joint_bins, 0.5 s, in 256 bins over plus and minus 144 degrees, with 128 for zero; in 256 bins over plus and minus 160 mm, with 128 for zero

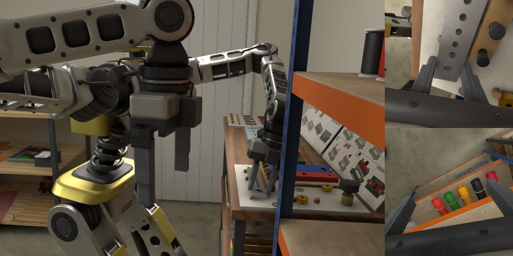R joints 27 103 -7 121 -69 102 -151, 291 -391 221, 0 0 -100, 0 100 0, 110. L joints 105 25 -121 105 -66 58 172, 368 57 31, -19 -16 -97, 94 24 -23, 38. Torso joints 343. Base. Camera 464 -788 399, -31 92 -24, 94 33 2

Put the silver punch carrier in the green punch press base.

128 128 128 128 128 128 128 255 128 121 128 122 131 127 128 0 128 128 128 128
